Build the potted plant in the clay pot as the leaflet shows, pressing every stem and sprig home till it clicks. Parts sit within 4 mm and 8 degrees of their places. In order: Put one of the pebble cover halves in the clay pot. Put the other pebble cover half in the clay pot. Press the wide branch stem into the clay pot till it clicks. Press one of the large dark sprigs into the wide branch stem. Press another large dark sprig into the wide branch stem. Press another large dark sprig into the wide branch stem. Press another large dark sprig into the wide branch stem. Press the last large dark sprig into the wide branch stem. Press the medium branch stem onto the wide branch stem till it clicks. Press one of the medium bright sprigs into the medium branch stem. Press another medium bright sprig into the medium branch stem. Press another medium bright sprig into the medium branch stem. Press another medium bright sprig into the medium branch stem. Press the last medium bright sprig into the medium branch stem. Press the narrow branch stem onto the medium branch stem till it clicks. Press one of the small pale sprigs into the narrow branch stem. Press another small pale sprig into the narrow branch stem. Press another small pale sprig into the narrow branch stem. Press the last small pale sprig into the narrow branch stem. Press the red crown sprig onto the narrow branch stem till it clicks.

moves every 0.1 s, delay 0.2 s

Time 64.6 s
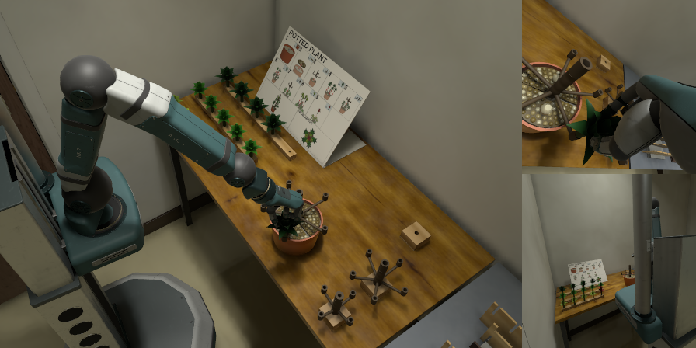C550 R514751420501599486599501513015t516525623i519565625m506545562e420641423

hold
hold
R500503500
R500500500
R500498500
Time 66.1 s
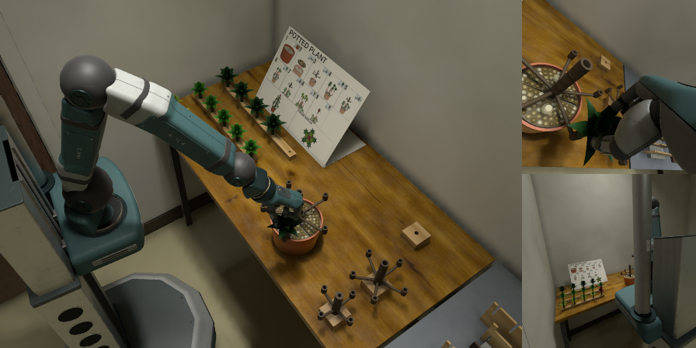C550 R514751421501599486599501514015t515525624i517565625m506545562e419641423

Rt500488500i499514500m500499505
Rt501488500i499515500m500498507
Rt501493500i499509500m500498508
Rt500499500i499501500m500500506
Rt500502500m500501505
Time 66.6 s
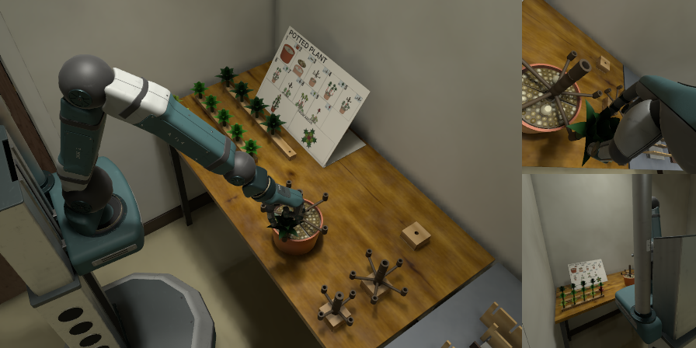C550 R514750421501599486599501514033t515513624i516579625m506544566e419640423

hold
hold
R500487500t500495500i500506500
R500474501i500507500
R499471505500499500500i500505500
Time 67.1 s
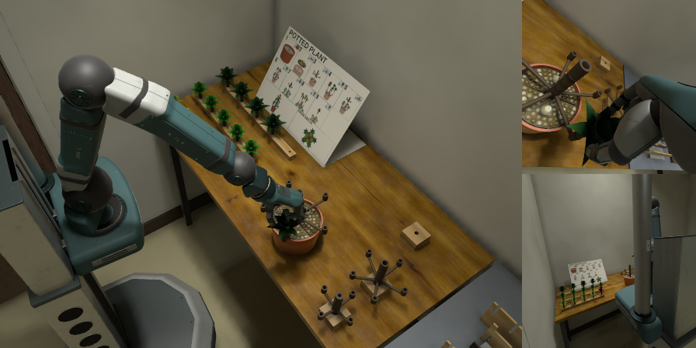C550 R514750421501599486599501514034t515513624i515580625m506544574e419640423

R499476511500497500500i500501500
R500484522500494500500
R499493534500492500500
R498500545501490500500
R497504552501489500500
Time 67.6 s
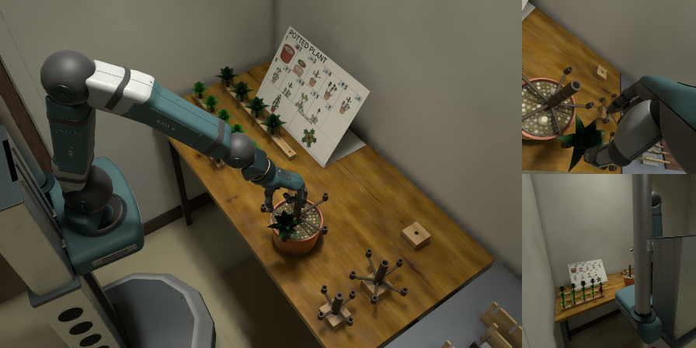C550 R514738426502599486598501518042t515508624i515586626m506544574e411639424

R497508555501488500500
R497510557501488500500
R497511558501488500500
R497512558501489500500
R496514558501489500500
